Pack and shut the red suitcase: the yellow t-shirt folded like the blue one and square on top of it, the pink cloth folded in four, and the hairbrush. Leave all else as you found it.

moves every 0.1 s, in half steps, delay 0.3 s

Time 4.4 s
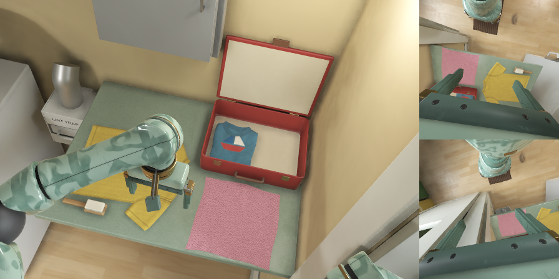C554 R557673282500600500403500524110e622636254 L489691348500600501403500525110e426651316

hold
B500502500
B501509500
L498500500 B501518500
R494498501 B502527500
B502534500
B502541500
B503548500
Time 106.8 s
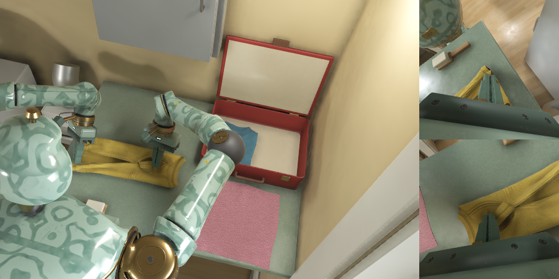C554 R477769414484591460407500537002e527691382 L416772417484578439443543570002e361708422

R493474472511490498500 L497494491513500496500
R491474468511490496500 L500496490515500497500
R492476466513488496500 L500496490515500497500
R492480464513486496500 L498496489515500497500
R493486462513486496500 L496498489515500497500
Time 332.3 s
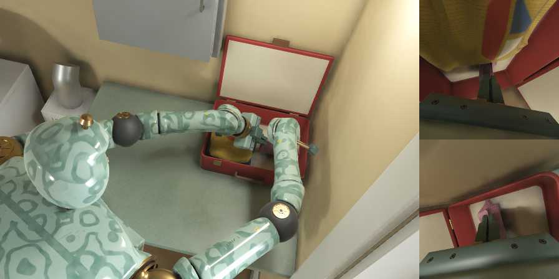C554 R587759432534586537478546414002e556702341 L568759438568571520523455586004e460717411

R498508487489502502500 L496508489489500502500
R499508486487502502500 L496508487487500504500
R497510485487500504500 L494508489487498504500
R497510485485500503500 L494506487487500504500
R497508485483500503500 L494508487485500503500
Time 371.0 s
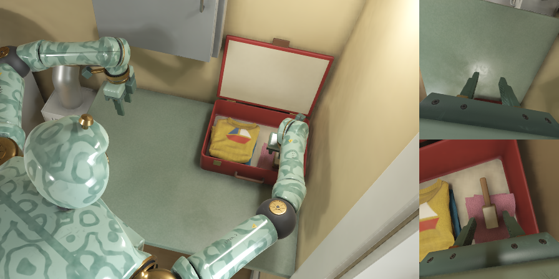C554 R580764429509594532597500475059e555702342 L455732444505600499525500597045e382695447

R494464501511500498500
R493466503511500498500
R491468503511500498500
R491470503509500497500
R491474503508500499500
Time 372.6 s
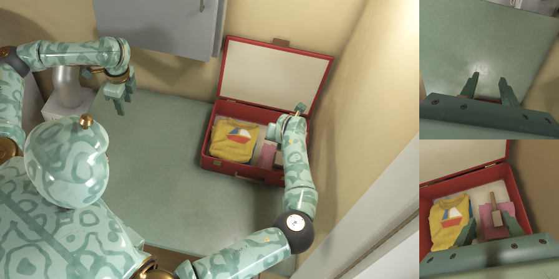C554 R576746430513587548597500474059e562694332 L455732444505600499525500597045e382695447

R495480515507500497500
R493476517509500497500
R495474519511500498500
R494472521511500498500
R494470523511500498500
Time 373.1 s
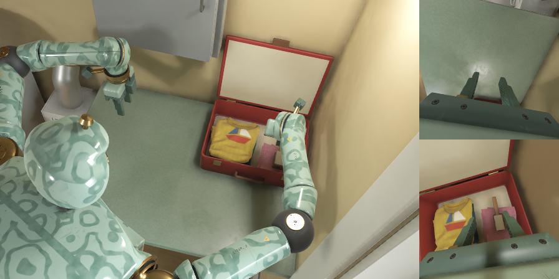C554 R575742434514584552597500475059e561694332 L455732444505600499525500597045e382695447

R493468525511498498500
R493466525513498496500
R492464525513500496500
R491462527515500497500
R491462527515498497500
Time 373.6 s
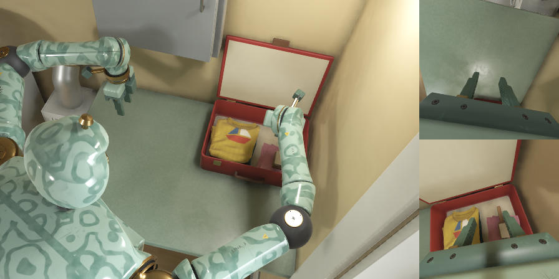C554 R574735440515579560597500475059e560692334 L455732444505600499525500597045e382695447

R491460527515498497500
R493458527515500497500
R493458529517500497500
R493458527517498495500
R492460525519498495500
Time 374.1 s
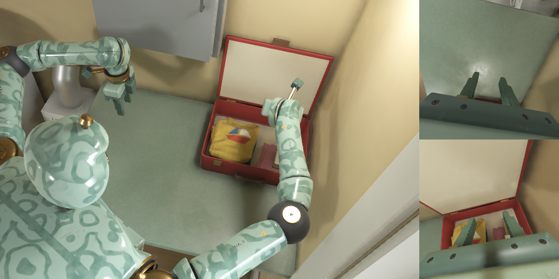C554 R572725447517570569597500476059e559691336 L455732444505600499525500597045e382695447

R491458527521500496500
R491458527521500496500
R493458525521498494503
R494460523521498494500e497498504
R494462521521500496500
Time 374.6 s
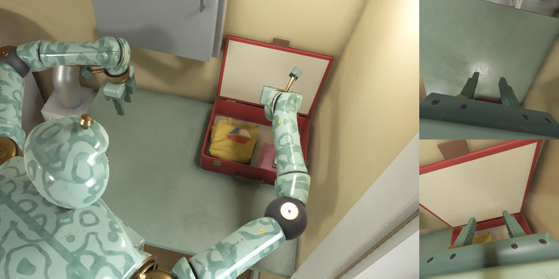C554 R570715455519557580597500477059e557691338 L455732444505600499525500597045e382695447

R494462521519500495500
R494464521519498497500
R495466519517498497500
R495468517517500495500
R493470515517500495500
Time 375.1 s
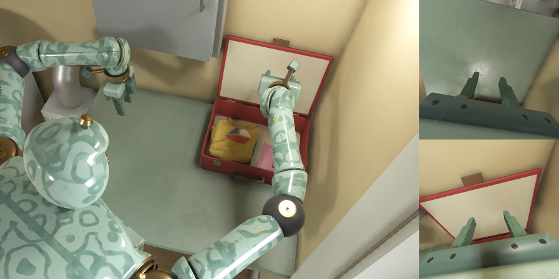C554 R569704461521541589597500477062e556691340 L455732444505600499525500597045e382695447

R494472513515500497500
R496472511513500498500
R496476511513498498500
R496478509511498498500
R499482508509500497500
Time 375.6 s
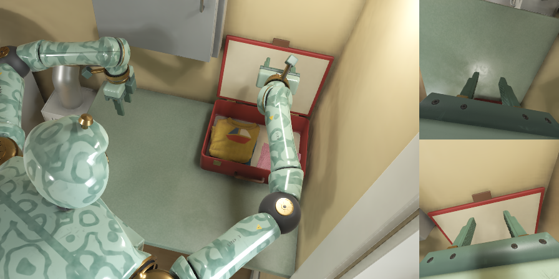C554 R568696466521526594598500478062e555692342 L455732444505600499525500597045e382695447

R499484508509500497500
R497486506507500497500
R498492502504500499500
hold
hold
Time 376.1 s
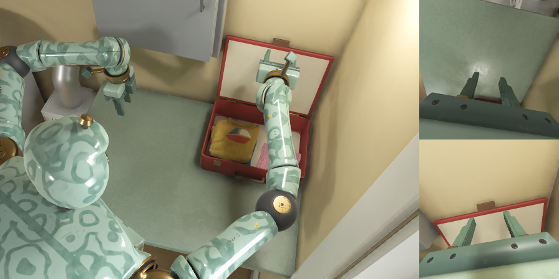C554 R567691469521517596598500479062e554694344 L455732444505600499525500597045e382695447

R500498500
hold
hold
R500498502
R499498504
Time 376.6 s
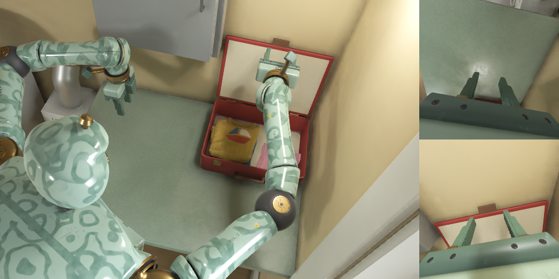C554 R567691469521516596598500479062e553694344 L455732444505600499525500597045e382695447

R499498508
R500498510
R502496513
R499496516
R499498518
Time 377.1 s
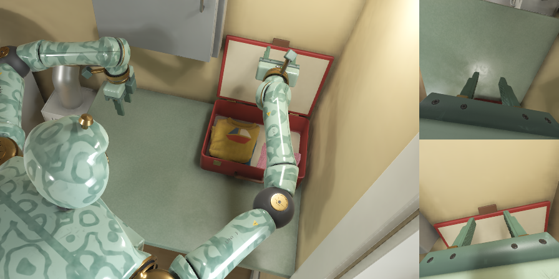C554 R567690471521516597598500479062e552694346 L455732444505600499525500597045e382695447

R501498518
R503498517
R503496517
R503498517
R501498516
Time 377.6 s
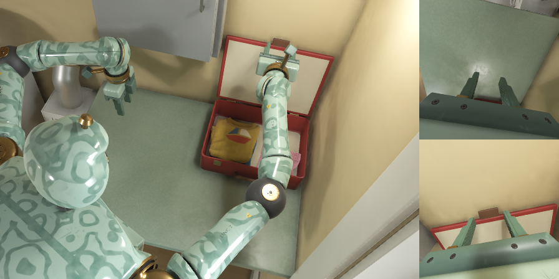C554 R567690476521516597598500479062e548693350 L455732444505600499525500597045e382695447

R501500514
R502498511
R503498509
R501500508
hold
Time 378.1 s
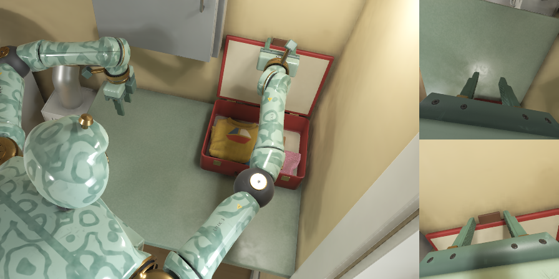C554 R568691480521516596598500479062e542692356 L455732444505600499525500597045e382695447

hold
hold
R502496500500500500497
R503494505500500500494
R501494506
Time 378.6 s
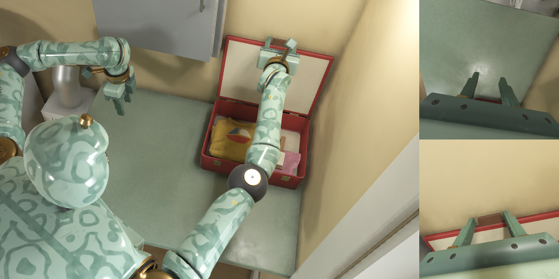C554 R569691482521516596598500479062e538692359 L455732444505600499525500597045e382695447

R501498504
hold
hold
hold
R500498500502502500497
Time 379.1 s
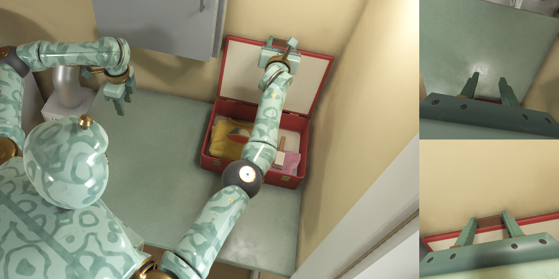C554 R569690482520516597598500479056e535692361 L455732444505600499525500597045e382695447

R500498498502502500496
R502498498500502500496
hold
R502498498500502500496
hold
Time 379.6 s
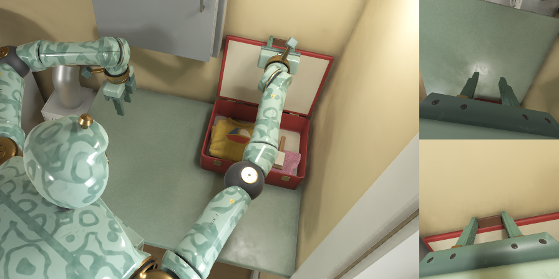C554 R569690482520515597598500479050e536692360 L455732444505600499525500597045e382695447

hold
hold
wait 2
R498498498
R497498495
R497498491
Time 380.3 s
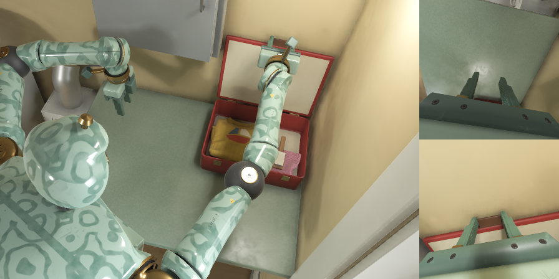C554 R569690482521516597598500479050e536692360 L455732444505600499525500597045e382695447

R498498489
R496498487
R497498485
R495498485e524490480
R495498485
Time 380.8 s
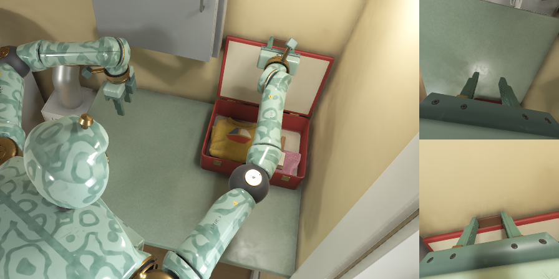C554 R569690481522515596598501478050e539692358 L455732444505600499525500597045e382695447

R496498487
R496500487
hold
hold
hold
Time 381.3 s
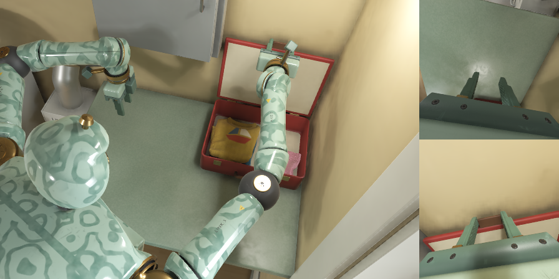C554 R568690478522515596597501478050e544690354 L455732444505600499525500597045e382695447

R497500495
R497498491
R496498487
R495498485
R495498485
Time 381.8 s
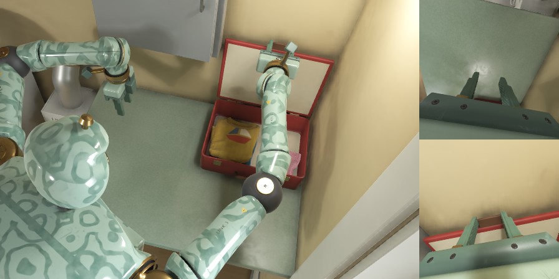C554 R568690477522515596598501478050e546690352 L455732444505600499525500597045e382695447

R496500489
R497500493
R497500495
hold
hold
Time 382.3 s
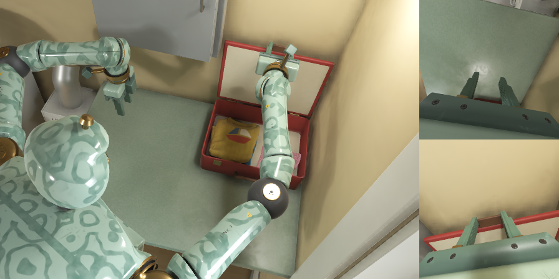C554 R567689474522515596597501478050e549691349 L455732444505600499525500597045e382695447

R498500498498498498510
R498500498498498498505
R498498500
R499498504500500500500
R500498510
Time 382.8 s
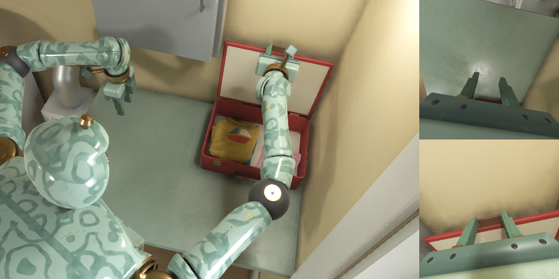C554 R567690474522515596598500478060e549691349 L455732444505600499525500597045e382695447

R501500508
hold
hold
R500498498500500500496
hold
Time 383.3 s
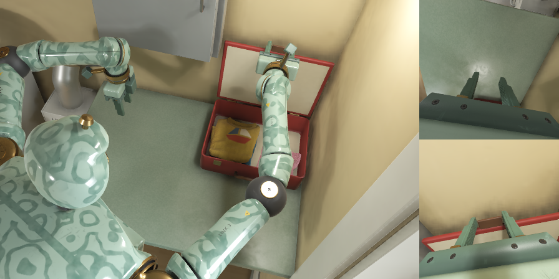C554 R567690476521516596598500479055e548691351 L455732444505600499525500597045e382695447

hold
R498498498500500500496
hold
hold
hold
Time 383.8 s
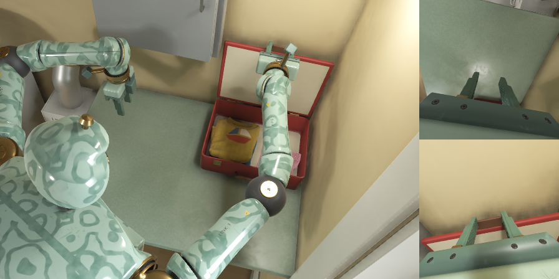C554 R567690475521516596598500478050e548691351 L455732444505600499525500597045e382695447

R498498500500500500496
hold
hold
R498498498500500500510
R498498498500500500505
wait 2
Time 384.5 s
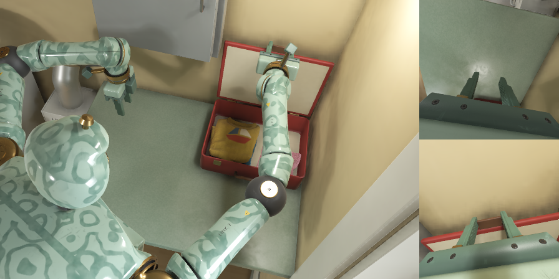C554 R567690475521516596598500478050e548690351 L455732444505600499525500597045e382695447

R502500502
R501502506
R501504506500500500496
hold
R500500500500500500496
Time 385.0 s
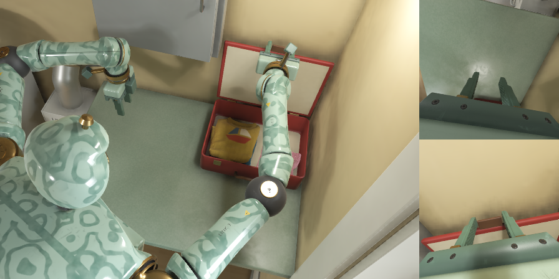C554 R567690476521516596598500478055e547690351 L455732444505600499525500597045e382695447

R498498500
R498498500500500498496
hold
hold
hold
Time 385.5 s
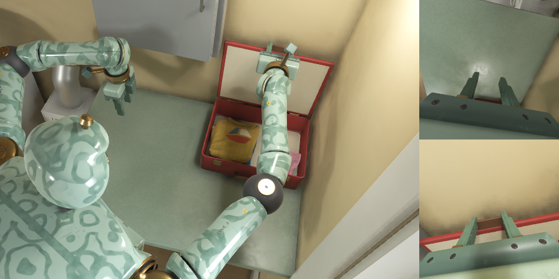C554 R568690477521516596598500478050e546691352 L455732444505600499525500597045e382695447

hold
R497498493498500500500
R496498489496500501500
R495498485492500501500
R495500481490498500500
R494500477490498500500
R493500472487498502500
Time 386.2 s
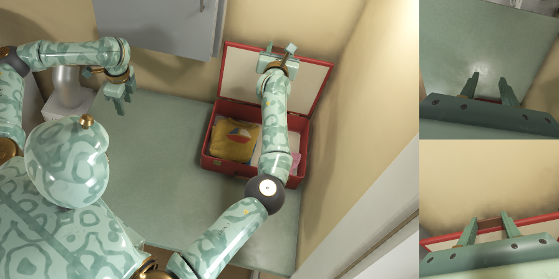C554 R568690476522518596597501478050e547690351 L455732444505600499525500597045e382695447

R493500470486498501500
R491502468484496501500
R492502466484496501500
R492504464484498501500
R491506462482498501500
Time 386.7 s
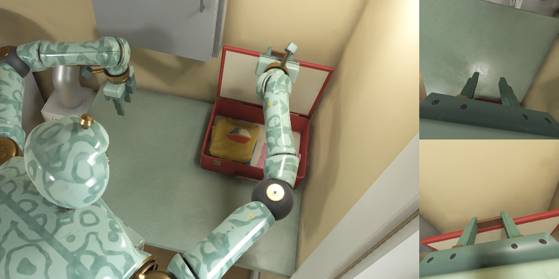C554 R566691470521528593597501477050e550686347 L455732444505600499525500597045e382695447

R491506462480498500500
R491508462477498502500
R491510462477498502500
R491512462478498500500
R490512464478498500500
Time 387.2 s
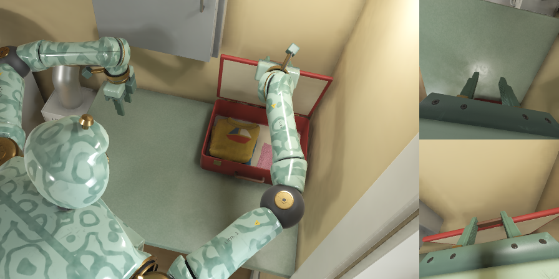C554 R564692461519543588597502478050e554682341 L455732444505600499525500597045e382695447

R492512466478498500500
R491512468478498500500
R491512470480500500500
R491512472480498500500
R492512474482498499500
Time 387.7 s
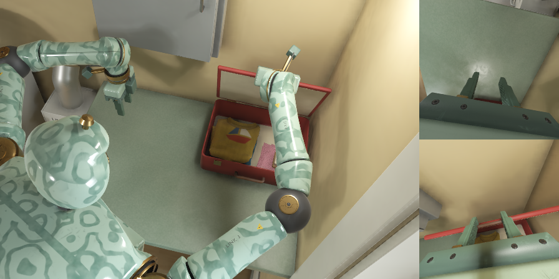C554 R562696451516559579598502478050e555677336 L455732444505600499525500597045e382695447

R492510476484498499500
R494510479484500499500
R493508481486500498500
R495506485489500496500
R494504489491498496500
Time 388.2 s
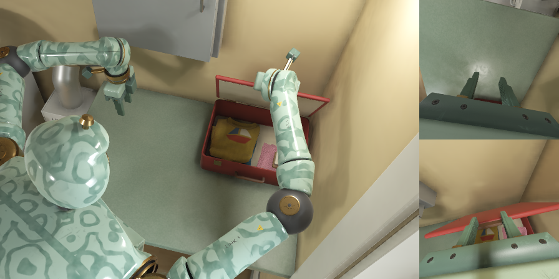C554 R561699444514571569598502478050e555674335 L455732444505600499525500597045e382695447

hold
hold
R498498500
hold
hold
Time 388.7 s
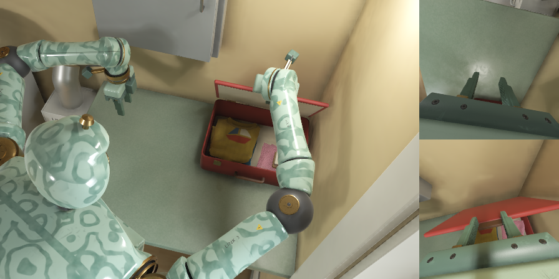C554 R560701442513575564598501479050e555673334 L455732444505600499525500597045e382695447

L504498499500498498500
L509498497499498494497
L513498496499498492500
L515498495500496490500
L517498495498494487500
L519498495498494487497
L521498496499494486500
L525496494499494484497
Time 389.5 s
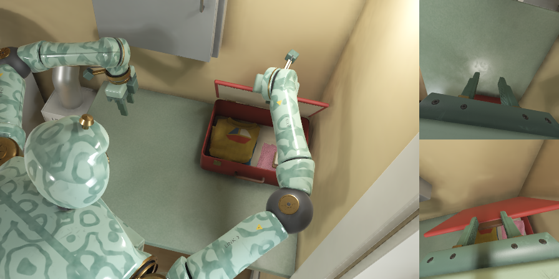C554 R560701442513575564598501479050e555673334 L458732443510599498523499597042e382696447

L527496495499494484500
L530496493499494484500
L530496493497492481500
L532496493498492479494
L534494494498492477500
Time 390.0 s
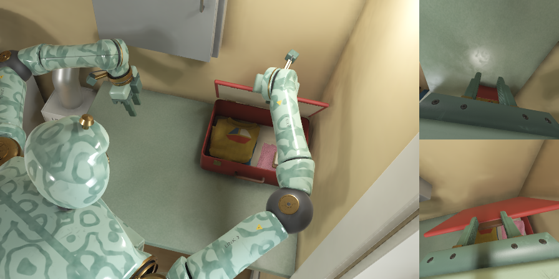C554 R560701442513575564598501479050e555673334 L464732442523597498517498598036e382700447

L536494492498490477497
L538494493498490477500
L540492493498490475496
L540492493498490475500
L540492493498490475497
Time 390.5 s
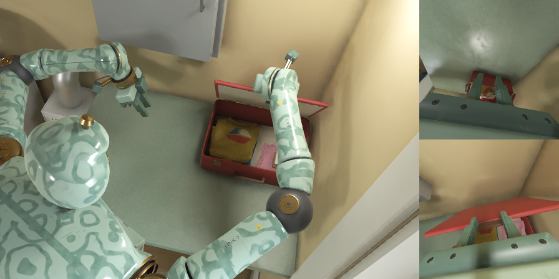C554 R560701442513575564598501479050e555673335 L473731441541591498509498600027e382704447

L540492493498490475500
L542492493499488473497
L542492491500488476500
L544490492504486476497
L544488494506486477500
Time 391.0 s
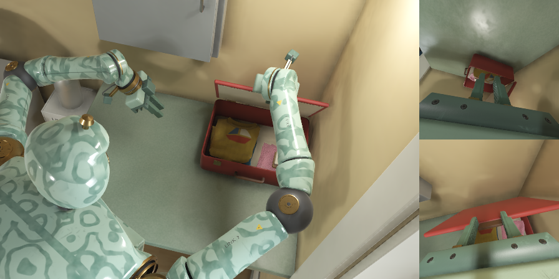C554 R560701442513575564598501479050e555673335 L484729439560580501500499600020e384710447

L544488494504486476496
L541488495504486478500
L542486493504486478500
L540484493504486478500
L540484495506486477500
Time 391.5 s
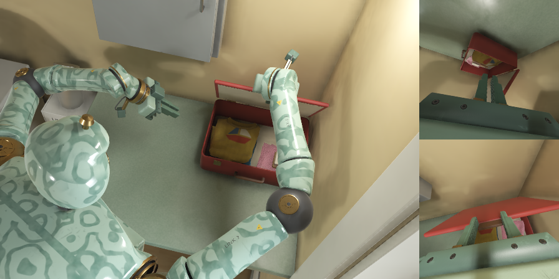C554 R560701442513575565598501479050e555673335 L496727437575566511487498599009e389716447

L541486495506488479500
L539486497504488478491
L539486499503488480500
L537484498505488481500
L535486498505488483500
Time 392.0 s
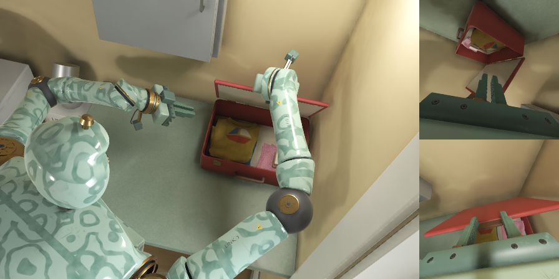C554 R560701442513575565598501479050e555673335 L508723435584549523475498597009e398723445

L535486500505490485500
L534486504504492487500
R498498498498500498500 L533486506504494491500
L531486510503494492500
L528486511503494492500
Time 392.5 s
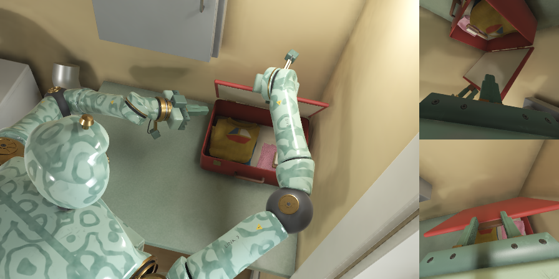C554 R560701442513575565598501479050e555673335 L518720435588534533465500594000e408730442

L527488511503496492500
L525488510503496492500
L521488510503496492500
L519490507503496494500
L515492507503496496500
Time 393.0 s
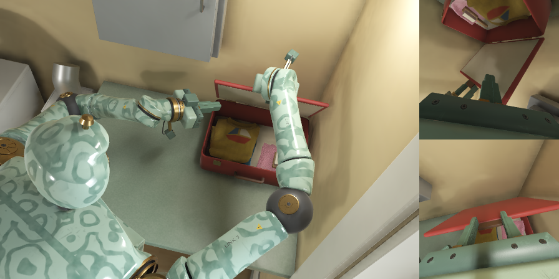C554 R560701442513575564598501478050e555673334 L527717438588526539460500592000e416731439

L513492506501498496500
hold
hold
hold
hold
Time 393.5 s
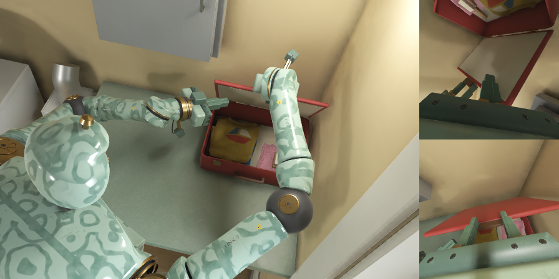C554 R560701442513575564598501478050e555673335 L532714440588521542457500590000e420732438

L502496502
L503494505
L505492507
L505492509
L506490511
L506490511
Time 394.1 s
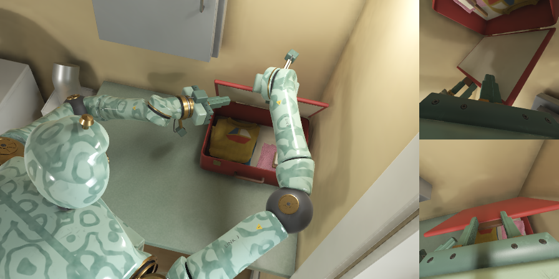C554 R560701442513575564598501478050e555673335 L533714441588521542457500590000e421731438

L505490509
L503492507
hold
hold
hold
